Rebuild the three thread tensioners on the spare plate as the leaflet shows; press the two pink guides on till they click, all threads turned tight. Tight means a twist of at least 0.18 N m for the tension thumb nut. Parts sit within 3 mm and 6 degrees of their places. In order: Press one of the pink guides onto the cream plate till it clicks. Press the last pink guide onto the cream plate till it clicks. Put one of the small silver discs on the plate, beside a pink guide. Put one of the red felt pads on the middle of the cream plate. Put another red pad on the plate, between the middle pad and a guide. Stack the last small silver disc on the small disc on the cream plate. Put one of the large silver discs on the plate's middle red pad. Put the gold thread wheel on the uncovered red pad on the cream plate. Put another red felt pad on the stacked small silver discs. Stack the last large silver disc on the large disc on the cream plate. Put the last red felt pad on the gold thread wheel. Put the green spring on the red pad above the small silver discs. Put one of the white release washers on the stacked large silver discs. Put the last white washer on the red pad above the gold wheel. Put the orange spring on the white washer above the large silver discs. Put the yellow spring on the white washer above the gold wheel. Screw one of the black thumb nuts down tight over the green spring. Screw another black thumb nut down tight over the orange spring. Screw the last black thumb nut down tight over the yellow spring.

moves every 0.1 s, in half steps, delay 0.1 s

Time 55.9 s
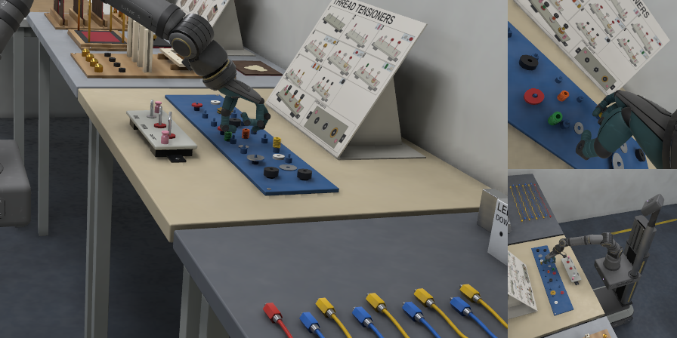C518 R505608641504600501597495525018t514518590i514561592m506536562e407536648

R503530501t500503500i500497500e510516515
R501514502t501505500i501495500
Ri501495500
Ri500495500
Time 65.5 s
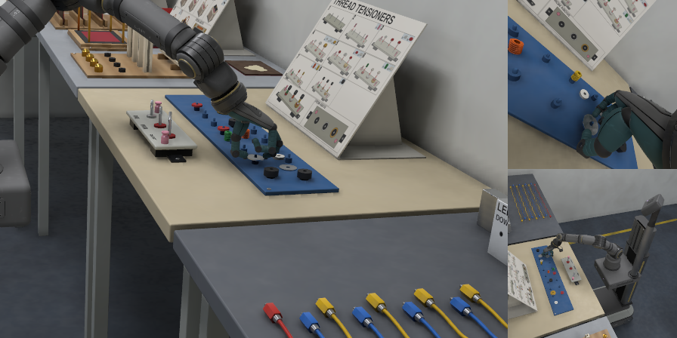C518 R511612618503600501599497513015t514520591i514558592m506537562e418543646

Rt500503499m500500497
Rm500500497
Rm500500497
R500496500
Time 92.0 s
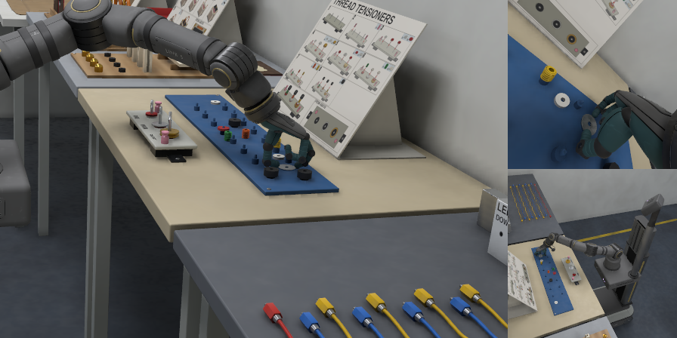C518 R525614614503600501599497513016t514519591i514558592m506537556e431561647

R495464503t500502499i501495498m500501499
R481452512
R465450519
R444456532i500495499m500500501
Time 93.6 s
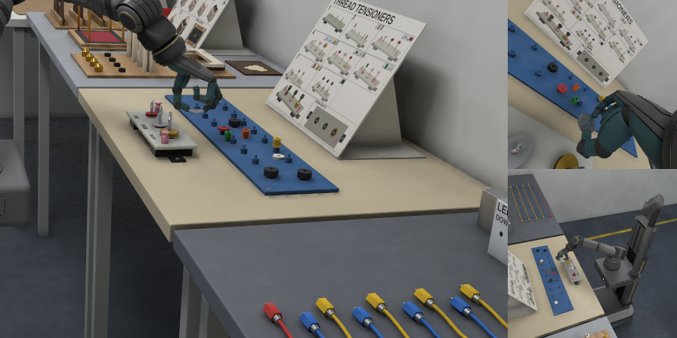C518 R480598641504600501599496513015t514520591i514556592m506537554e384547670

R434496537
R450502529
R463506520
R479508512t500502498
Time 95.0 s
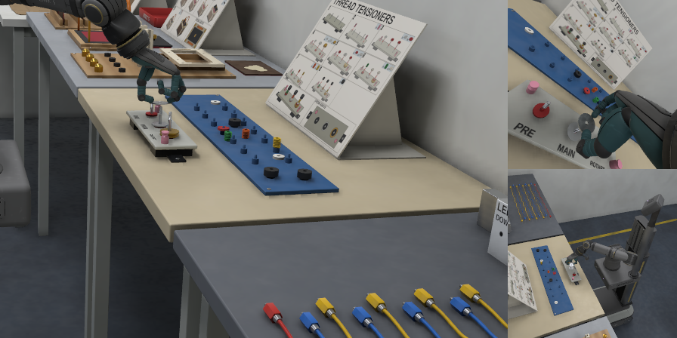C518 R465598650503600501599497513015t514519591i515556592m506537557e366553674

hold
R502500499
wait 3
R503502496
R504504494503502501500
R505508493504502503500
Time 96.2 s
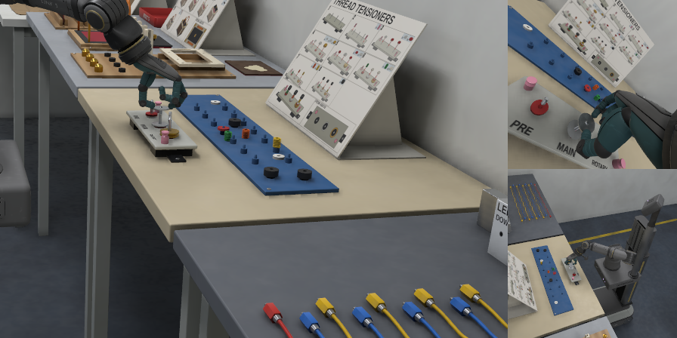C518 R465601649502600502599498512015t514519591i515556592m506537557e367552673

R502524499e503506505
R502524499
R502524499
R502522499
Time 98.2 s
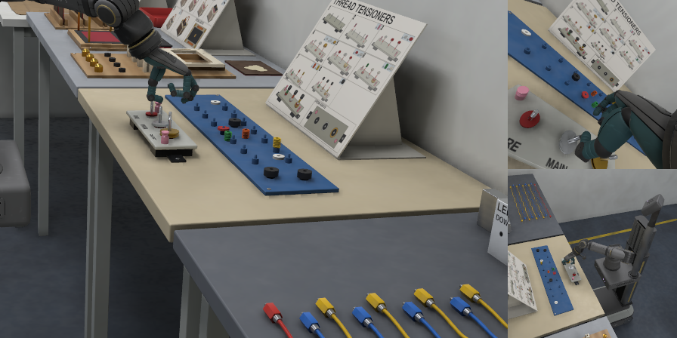C518 R471597652502600502599498517020t514516590i514562591m506536562e371551673

R602500539499480498500e590488487
R599510538499482498500e588498488
R579520530500484496500e571504490
R558526523500486496500
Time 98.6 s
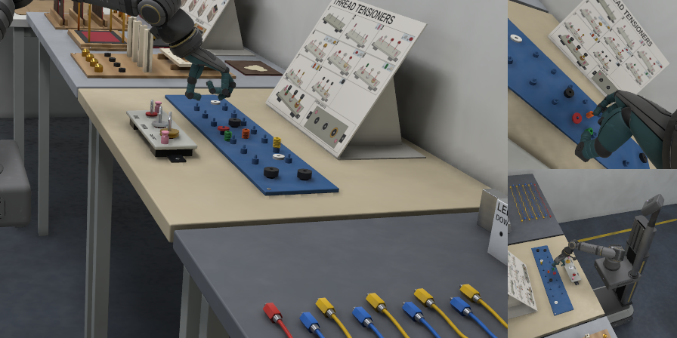C518 R489597659502600501596498529020t514517590i514562591m506536562e388548671

R532526511
R516520505
R504512500502498499500
hold
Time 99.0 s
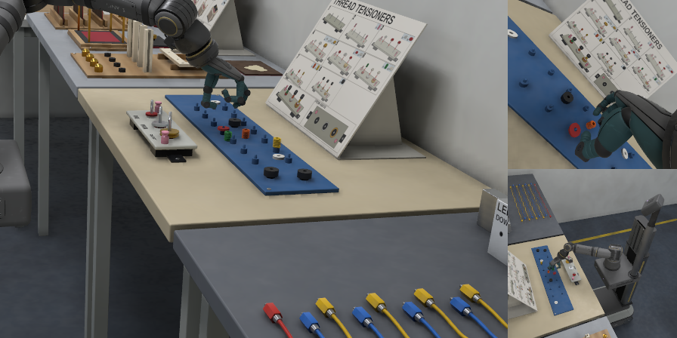C518 R495601661504600501594496534020t514517590i514562591m506536562e395549670

hold
hold
R500512500
R500528500
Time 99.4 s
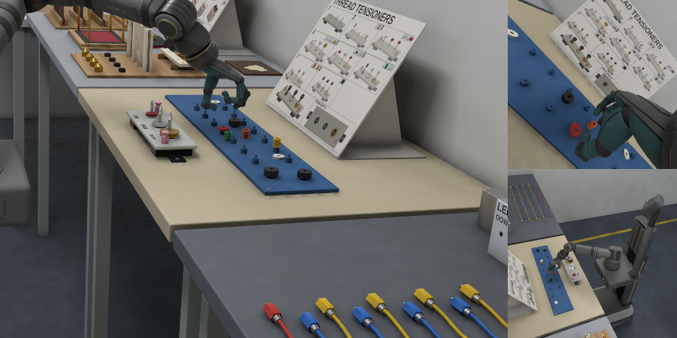C518 R495602661504600502594496534020t514517590i514562591m506536562e395549670

R500546500
R502552499
R502544499
R502528499t500501500i500498500
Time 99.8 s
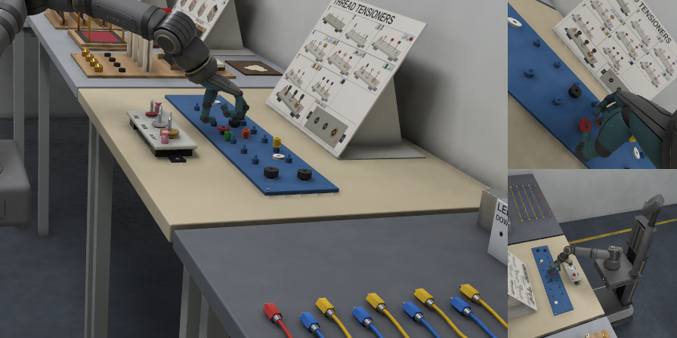C518 R495610661504600502594496534020t514517590i514562591m506536562e396550670

R502514499t500503500i500495500
R501506497t500504500
Ri501495500
Rt501503500i501495500
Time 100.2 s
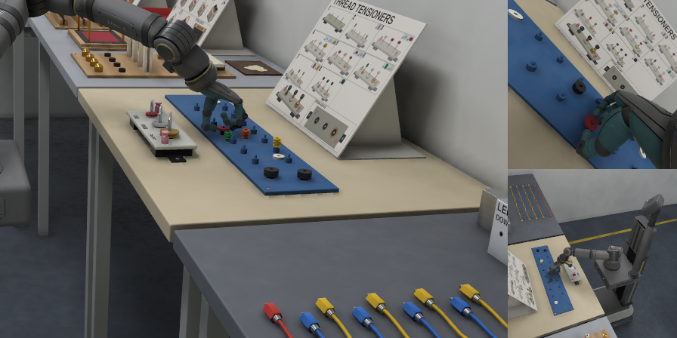C518 R495613661504600502594496534015t514520590i514558591m506536562e397551671

R500500500i501496500
Ri499500500
Rt500500499i500498499m500500499
Rt499502499i500497498m500500497
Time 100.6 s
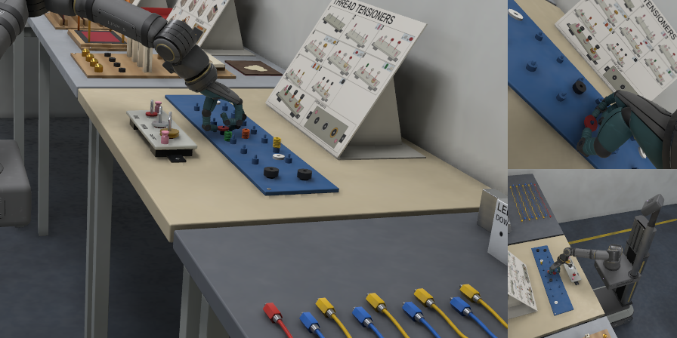C518 R495613661504600502594496534012t514521590i514556592m506536562e397551671

hold
Rt500503500i501495499m500500497
Rm500500497
hold
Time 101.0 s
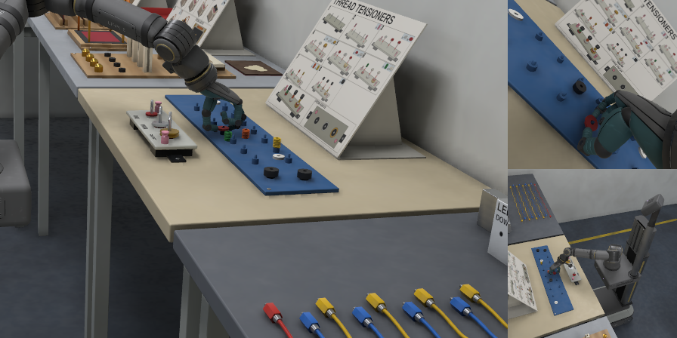C518 R495613661504600502594496534011t514522590i515554591m506537559e397551671

Rm500500497
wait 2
Rt500502499m500501498
R502492499
R501484497
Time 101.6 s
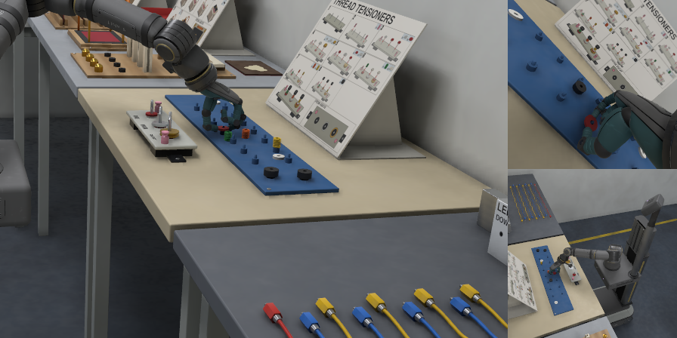C518 R495613661504600502594496534010t514523591i515554592m506537555e397551671

R497466495
R489452487e483490497
R472442467500502500500
R453444445
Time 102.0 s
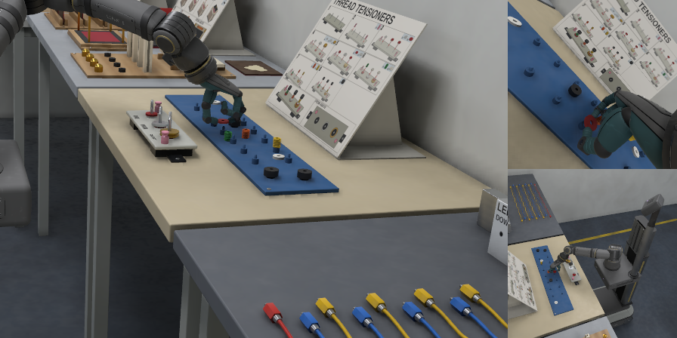C518 R494608660504600502594496534011t514523591i515554592m506538554e395550670

R437454426
R429466419500502500500e454468483
R427474415e458476487
R428480417e463484489
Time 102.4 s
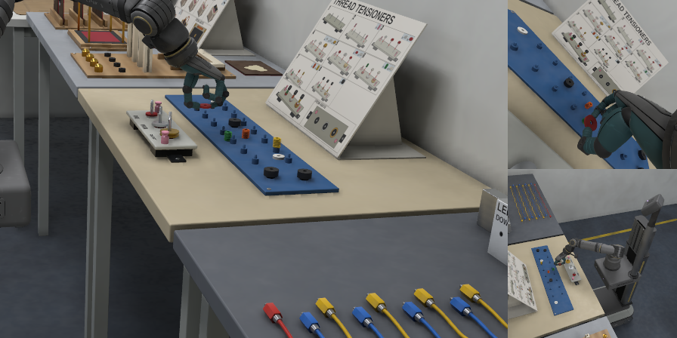C518 R484599649505600502594495533011t514523591i515554592m506538554e387544667

R441488429499502503500
R453496445
R472504465
R486508480
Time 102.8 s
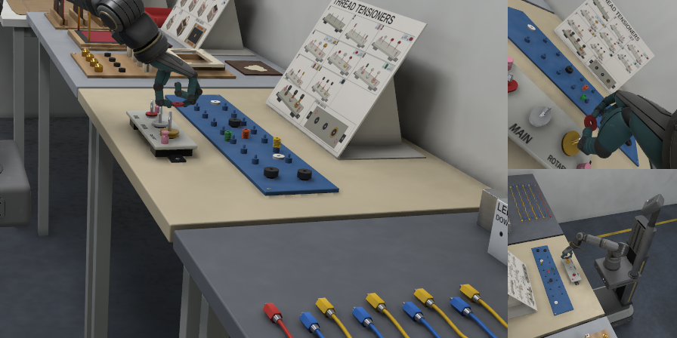C518 R473596636504600502595495532011t514523591i515554592m506538554e381541665

R496508493
hold
hold
hold
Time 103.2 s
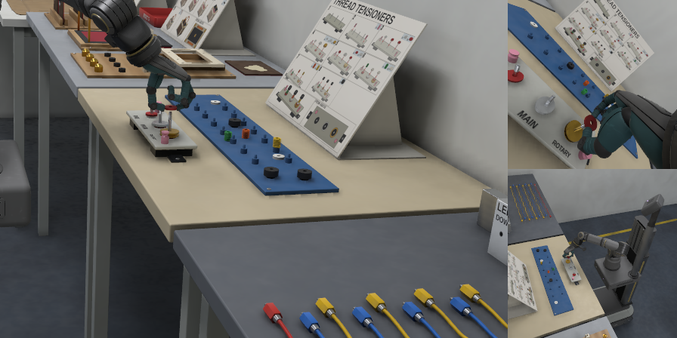C518 R471597634504600501595496532011t514523591i515554592m506538554e381540665

R502502499
R502508499
R502514499
R502518499
R502524499e505502502
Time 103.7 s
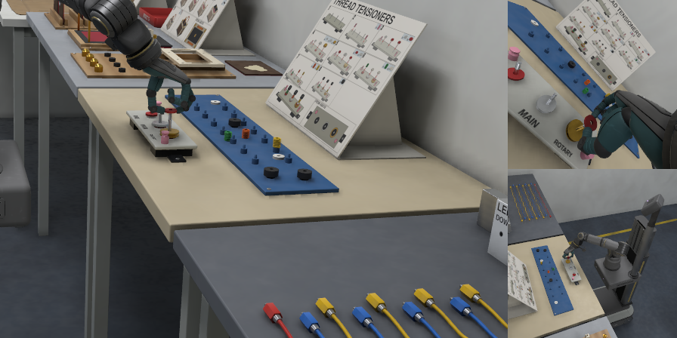C518 R471599634504600501595496532011t514523591i515554592m506538554e381540664

R501530497e508502503
R499534498
R500532500
R502524499
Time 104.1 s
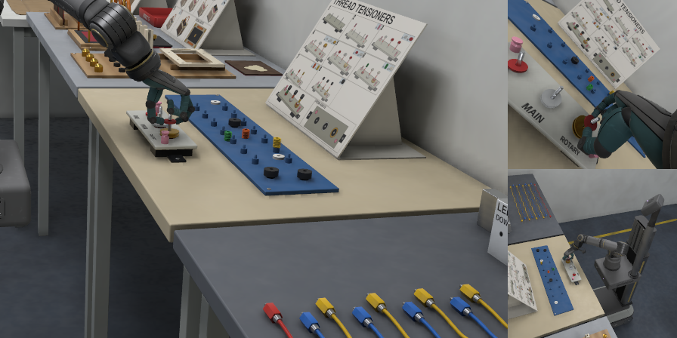C518 R471604633504600501595496532011t514523591i515554592m506538554e382540664

hold
R502504499
hold
hold
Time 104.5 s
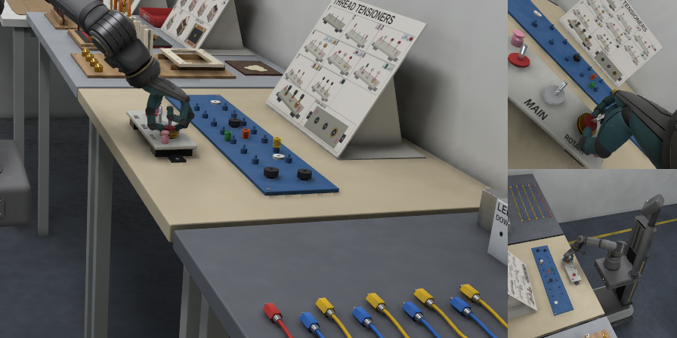C518 R471607633504600501595496532011t514523591i515554592m506538554e383540664

R502500499500502500500t500501499i500497499
Rt500501500i500499500
Rt500499500i500501500
R500498500500498500500t500498500i500501500
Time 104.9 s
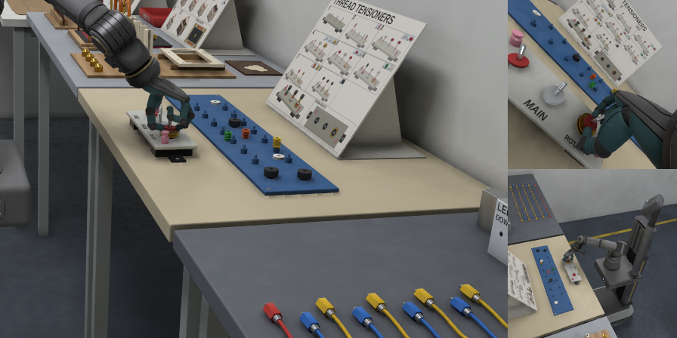C518 R471607633504600501595496531011t514523591i515555592m506538554e383540664

R500492500t500497500i500502499
R502482499t500497500i500502499
R501464497t499495500i499505500m500499502
R504446500t499500500i500502500m500499504e492506506
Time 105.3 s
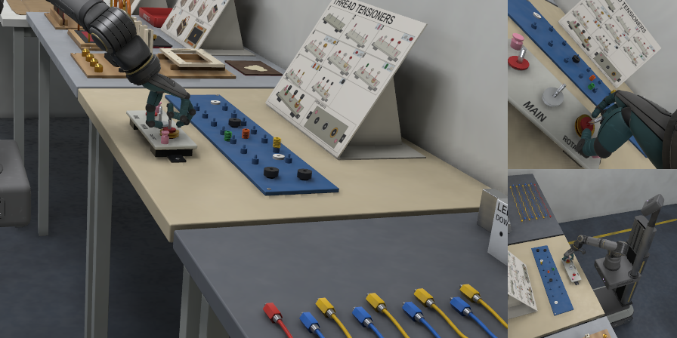C518 R471605634504600501595496532016t514519591i514557591m506538554e383540664

R525436514m500500505e504508507
R551436531499502503500t500502500i500499500m500500505e522506505
R578458546m500500504e545506500
R595482553499504503500e563512500
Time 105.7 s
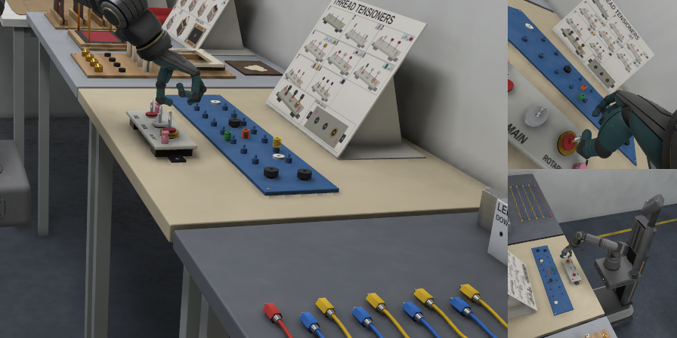C518 R476594637503600501595497531016t514519591i514559591m506537560e383541665

R602508559499502503500m500500502e572522502
R598524559499502503500e573530504
R574538546501502502500e559530507
R547546528
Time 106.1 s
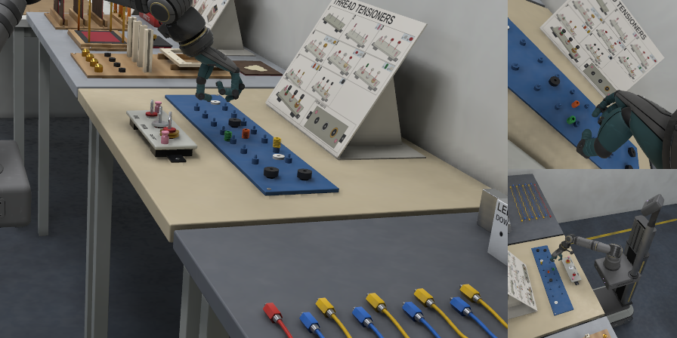C518 R494595648500600500595500530015t514520591i514559591m506537562e395544665

R523538511
R509526505
R503512501
R502506499500500500500
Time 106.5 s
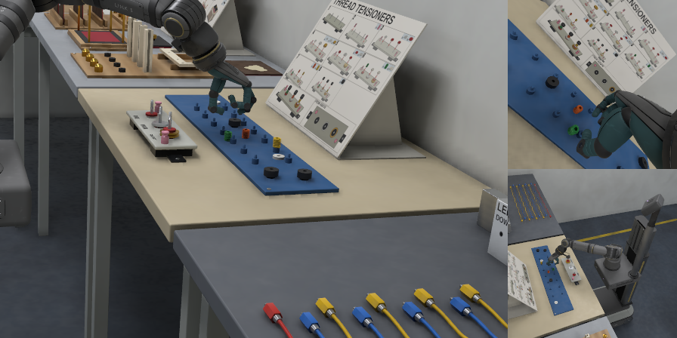C518 R498601650500600500596500529015t514520591i514559591m506537562e401548666

hold
hold
hold
R499512498
R497528499
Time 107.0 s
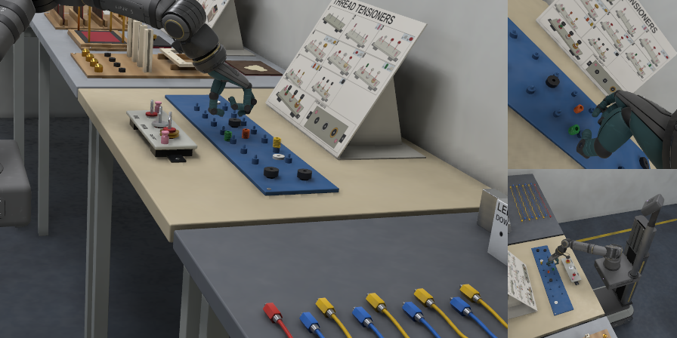C518 R498602650500600500596500529015t514520591i514559591m506537562e401548666

R497546499
R498552501
R500544500
R500528500t500503500i500497500
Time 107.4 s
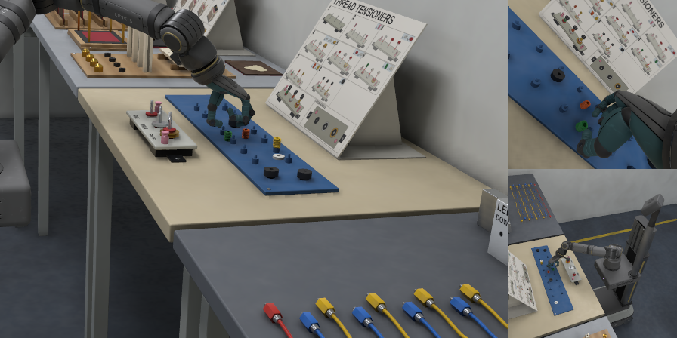C518 R498609650500600500596500529015t514520591i514559591m506537562e402549667

R502514499t501505500i501495500
R501506497i501495500
Ri501495500
Rt500502500i500495500
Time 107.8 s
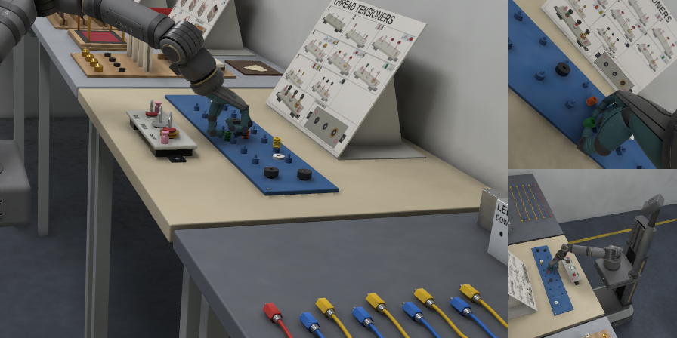C518 R498613650500600500596500529009t514524591i515554592m506537562e402550667

Rt500502500i500495500
Rt500502500i500495500
Rt500499499i500499499
Rt501503498i501497498m500500499
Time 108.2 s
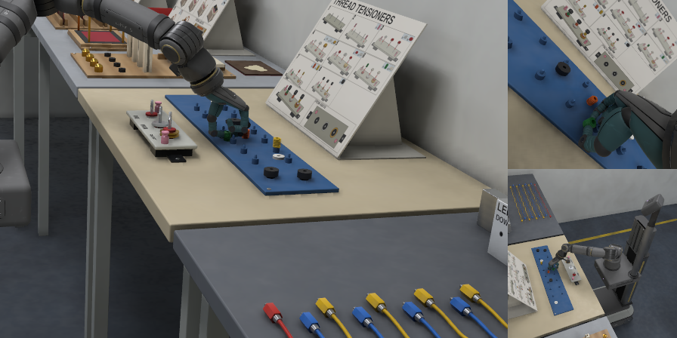C518 R498613650500600500596500529005t514525591i515549592m506537562e402550667

Rt501507496i501494496m500500497
hold
Rt500508497i501492496m500500497
Rm500500497
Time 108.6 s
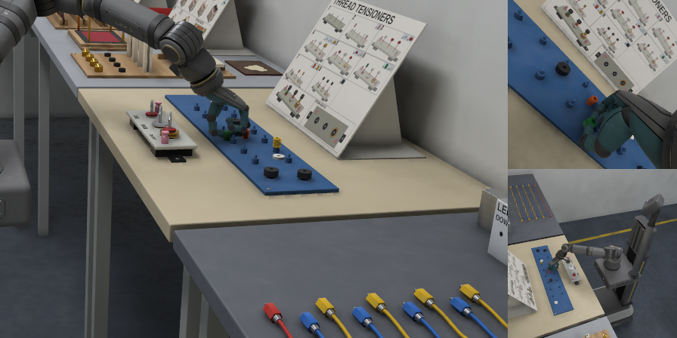C518 R498613650500600500596500529004t515526590i515549591m506537560e402550667

R500494500
R500484500t501508497m500500497
R492464502500498500500
R481450507500496500500
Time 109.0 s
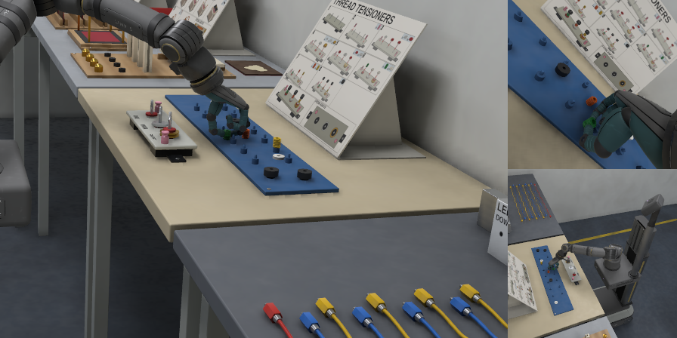C518 R498612650500600500596500529004t514526590i515549591m506537557e402549667

R450444520500492500500m500500498e443478506
R420448533500490500500e416478510
R398458541500488500500e392482511
R389470546501488502500m500501499e384490508
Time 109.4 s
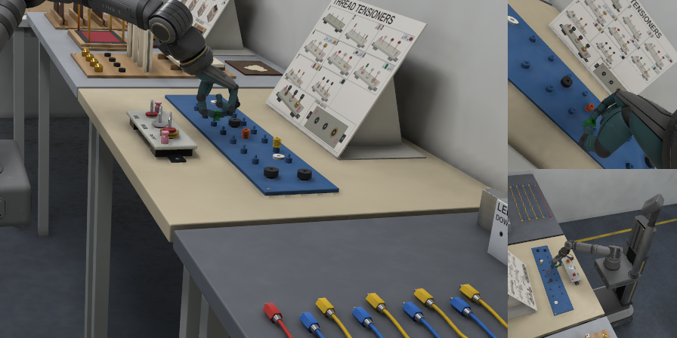C518 R490602654501600500594499533004t515526590i515549591m506537554e393546668

R387476547499490503500e381504507
R389480546499490503500e384514504
R406488540499490503500e401520502
R427498529501492502500
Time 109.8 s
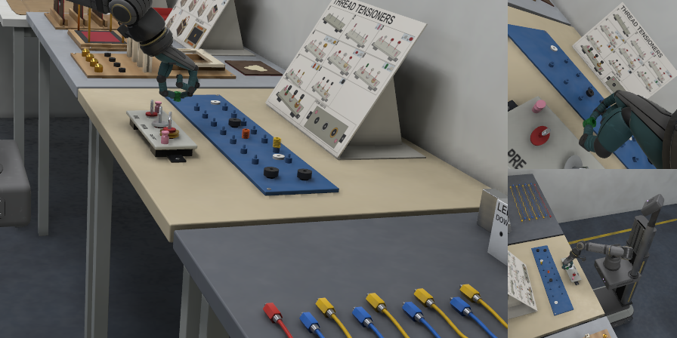C518 R469597662501600500592499539004t515526590i515549591m506538553e371546669

R458506519
R479510508
R495508503
hold
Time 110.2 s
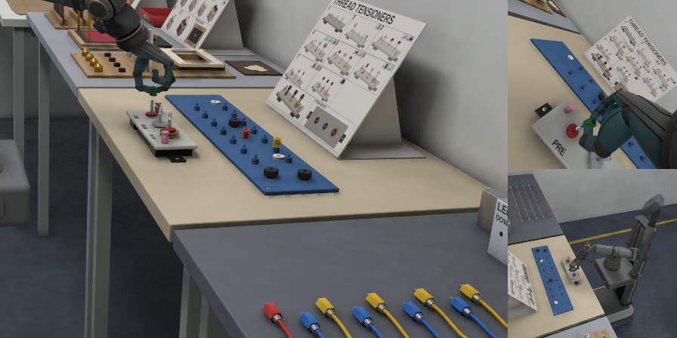C518 R459598666500600501591499542004t515526590i515549591m506538553e360548669

R502500499498498501500
hold
hold
R501502497501500497500
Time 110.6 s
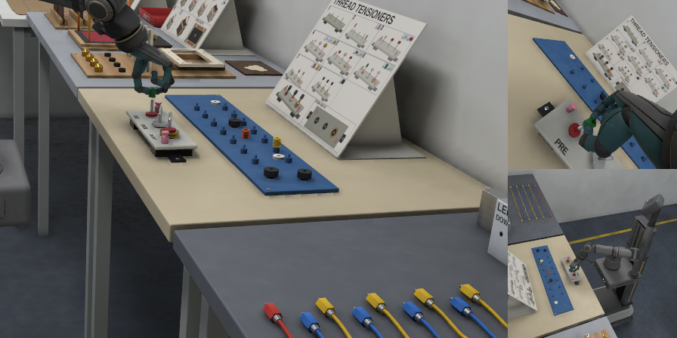C518 R459598667500600500590500543004t515526590i515549591m506538553e360548669

R501504497502500495500
R501506497501500493500
R502506499499500494500
R502512499
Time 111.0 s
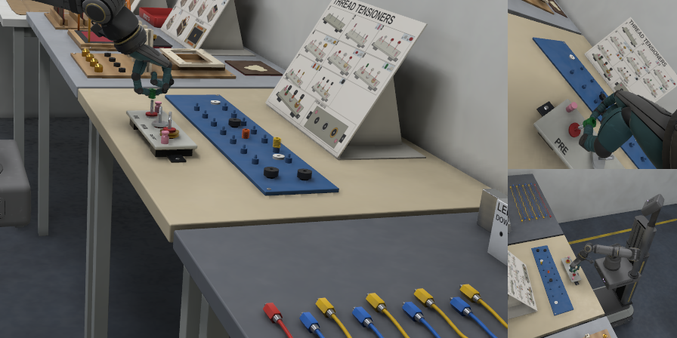C518 R459599666503600500590497543004t515526590i515549591m506538553e359548668

R502516499
R502522499
R501524497e502504504
R499526498
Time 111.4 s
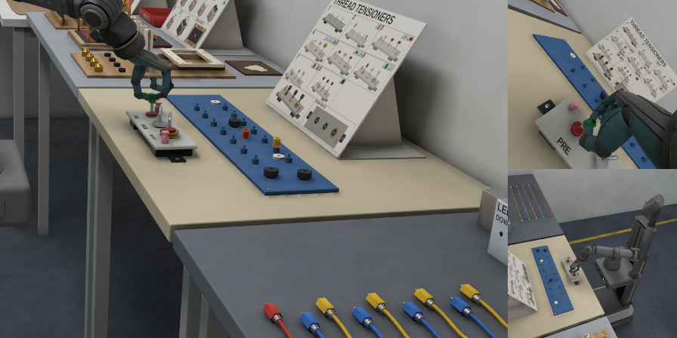C518 R459601666504600500590496543004t515526590i515549591m506538553e359549668

R502524499
R500520500500500500500
R502518499
hold
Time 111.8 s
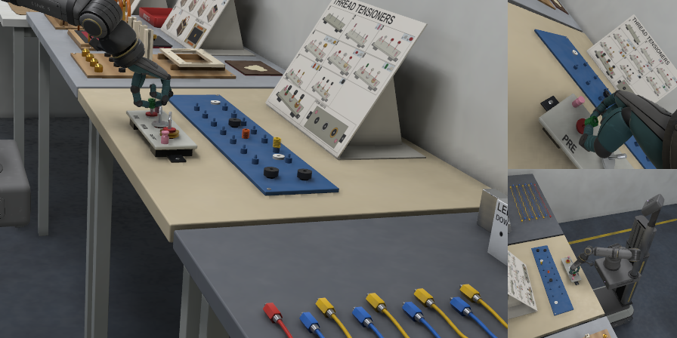C518 R459606666504600500590496543004t515527590i515549591m506538553e359549669

hold
hold
Rt500506498i501493497
R500498500500502500500t500502499i500498499
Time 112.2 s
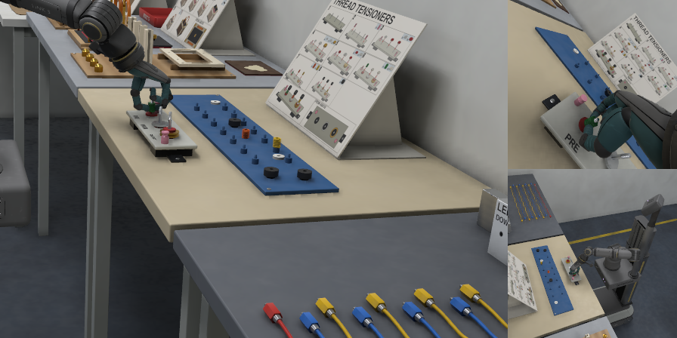C518 R459607666505600500590496543004t515526590i515549592m506538553e359549669

Rt500499500i500501500
R502496499500500500500t500498500
R502492499t500498500i500502500
R502482499t501500500i500500499
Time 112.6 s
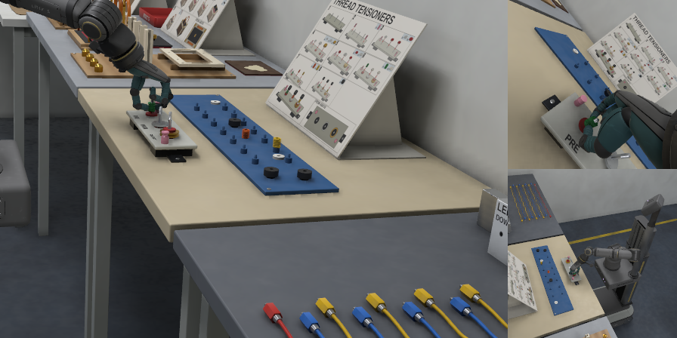C518 R459606666505600500590496543007t514525590i515550592m506538553e359549669

R504466503t500497500i500503500
R509452513500498500500t499492501i499510500m500499503e503500501
R527456547501496502500t499492501m500499506e520502508
R544470581501494502500t499496500m500499506e537504515
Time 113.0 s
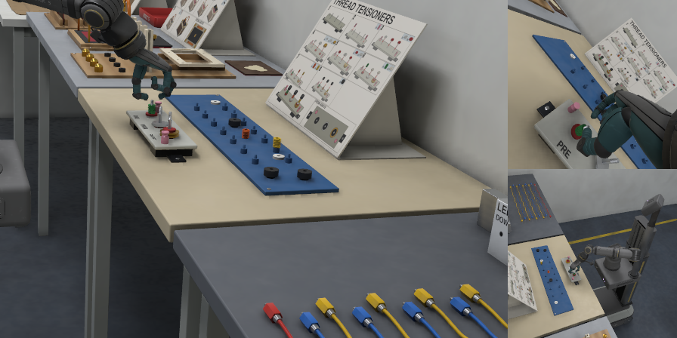C518 R460600668505600500590496543015t514519591i515557592m506537555e359549669

R557486603503492501500m499500505e550508520
R558496609502492499500m499500504e554514524
R559500611502492499500e559518525
R560500613502492499500e563522525
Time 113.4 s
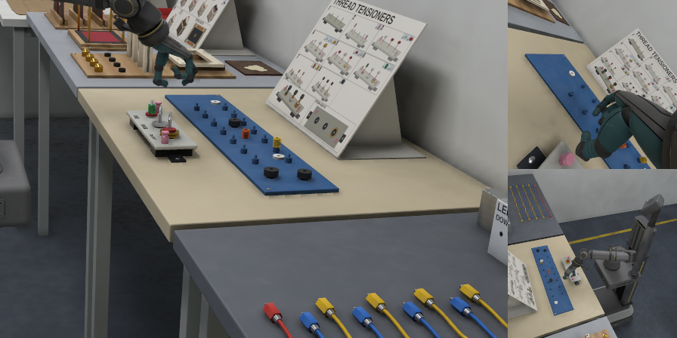C518 R470597687504600500588497547019t513517590i514561592m505536561e367551672

R560500613504490500500e569526522
R559502611504490500500
R559506611504492500500
R557512608504492498500
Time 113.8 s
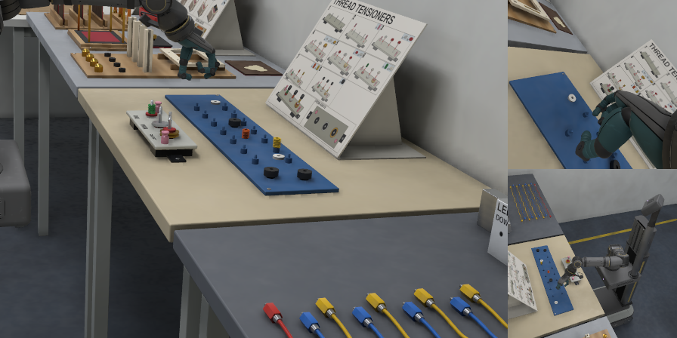C518 R480597707503600501585497552019t513517590i514561592m505536562e379555677

R547522586
R533530557502494499500
R517530530
R509522513
